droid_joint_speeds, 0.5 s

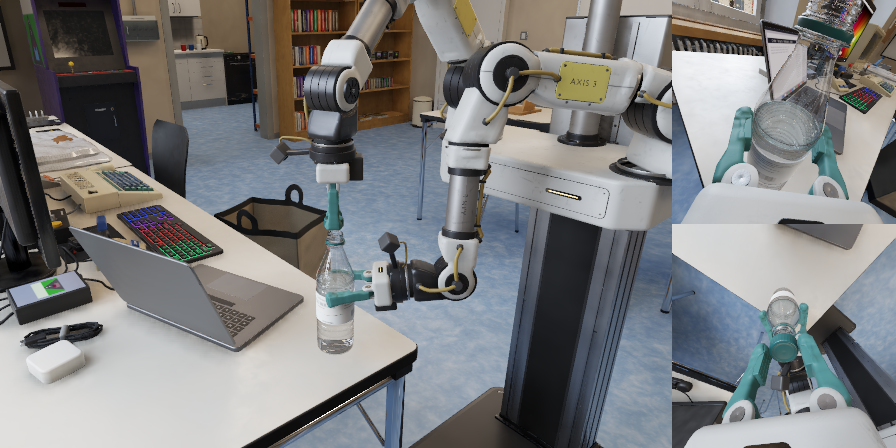R joints 3 33 15 98 -10 50 -125, 489 -110 264, -1 0 -100, -63 -78 0, 30. L joints -38 73 -9 103 -9 -80 9, 488 -108 138, 72 -68 -13, -68 -73 0, 65. Torso joints 715. Camera 936 457 543, -58 -73 -38, -78 62 -1

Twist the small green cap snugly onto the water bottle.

[-0.03, 0.08, -0.02, 0.03, -0.04, -0.11, 0.04, 0.72, 0.00, 0.00, 0.00, 0.00, 0.00, 0.00, 0.00, 0.23, 0.000]
